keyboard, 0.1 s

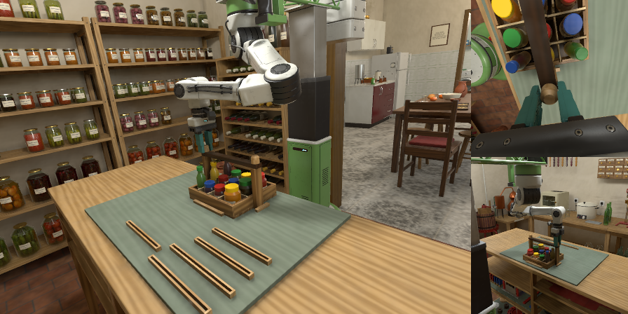R -139 251 971, 0 100 0, -73 0 -68, 28. Base. Camera 430, -3 29 96, 100 9 0

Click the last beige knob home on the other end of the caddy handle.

> w1 z12
